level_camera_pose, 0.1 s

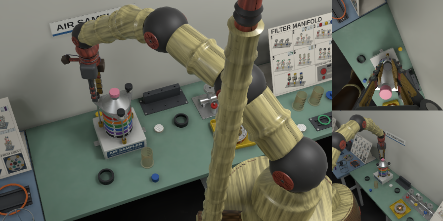R -247 1243 1066, 0 100 0, 3 0 100, 26. Base. Camera 1500, 0 78 62, 100 -1 0
R438811517500600500503500600026 B500500500

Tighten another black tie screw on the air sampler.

R438811517500600500504500600018
